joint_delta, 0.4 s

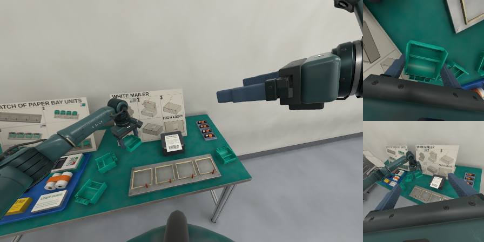R joints 71 55 -18 142 -92 81 40, 349 -125 456, 64 65 -42, 70 -71 -5, 110. L joints 65 33 -61 69 -115 96 -92, 569 251 89, 0 1 -100, -86 52 0, 75. Torso joints 404. Base. Camera 117 -3 547, 81 -2 -59, -3 -100 0

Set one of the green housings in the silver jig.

L494532476582524502334485 B500500500
